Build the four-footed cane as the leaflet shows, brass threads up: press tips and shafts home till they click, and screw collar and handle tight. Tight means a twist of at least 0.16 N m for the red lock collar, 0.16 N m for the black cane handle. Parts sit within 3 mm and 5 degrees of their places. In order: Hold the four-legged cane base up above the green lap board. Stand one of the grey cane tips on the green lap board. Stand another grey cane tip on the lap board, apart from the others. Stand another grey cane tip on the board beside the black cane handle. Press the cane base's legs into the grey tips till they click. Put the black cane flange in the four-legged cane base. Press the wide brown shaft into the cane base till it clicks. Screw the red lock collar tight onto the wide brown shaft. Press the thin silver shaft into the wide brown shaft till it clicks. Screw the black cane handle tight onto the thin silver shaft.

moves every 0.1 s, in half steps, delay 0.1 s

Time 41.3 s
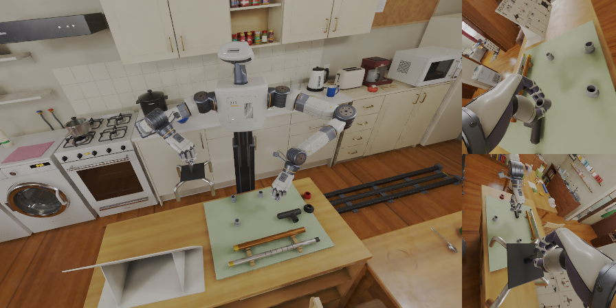C536 R443639433503600497589496455010t513537626i522562627m503561627r490540566l479539559e375630499 L542702429500600500573500569016t515469624i523437625m506437625r490457556l478458551e629627483

L451538437
L466562456
L484570480
L497562495
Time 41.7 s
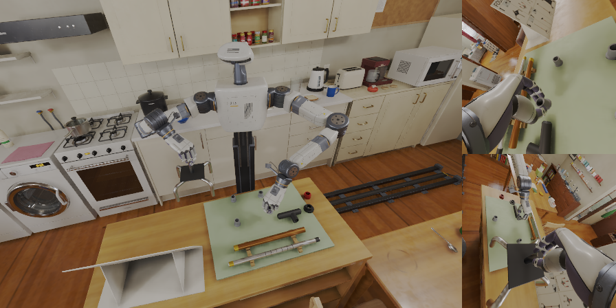C536 R443639433503600498589496455010t513537626i522562627m503561627r490540566l479539559e375630499 L531709415500600501573499569016t515469624i523437625m506437625r490457556l478458551e616631471

L504546501
L502532502
L500516502
L500506502
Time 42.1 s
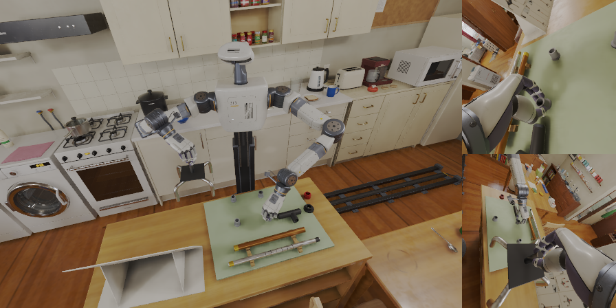C536 R443639433503600497589496455010t513537626i522562627m503561627r490540566l479539559e375630499 L531720414500600500573500569016t515469624i523437625m506437625r490457556l478458551e613637470

hold
hold
R522506500 L502500500t501491497i500504499m500504498
R545514501 Lt500497500i500501500m500501500
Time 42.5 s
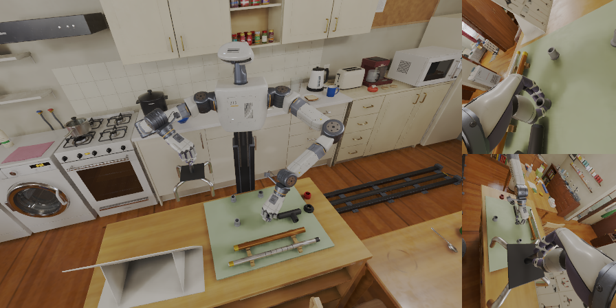C536 R443639433503600497589496455010t513537626i522562627m503561627r490540566l479539559e375630499 L531720415500600500573500569016t515469624i523437625m506438625r490457556l478458551e613638470

R565524503 L502498500t500501500i500499500m500499500
R573526502 L502494500t500503500i500497500m500497500
R577528503 L500476500t500505500i500495500m500495500e506482499
R577528501 L500454502t500509500i500491500m500490500r500502504l500501501e509470498
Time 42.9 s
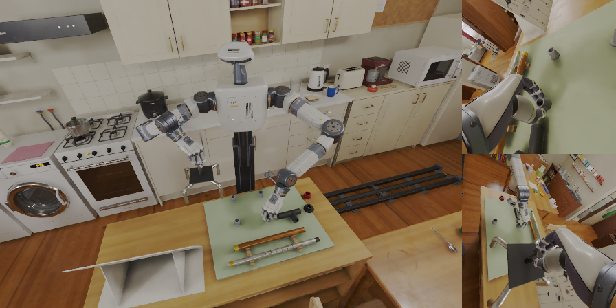C536 R454644433503600498589496455010t513537626i522562626m503561627r490540566l479539559e379633494 L531720415500600500573500569020t515471624i523435625m506436625r490457556l478458551e613638471

R575528501 L501432504500498500500i500494500m500492500l501502505e516460501
R575528503 L508418512t500505500m500495500r500502507l500501504
R577528503 L518416530500498500500m500499500r500501504l500501503
R577526503 L530426553502496500500l500500502
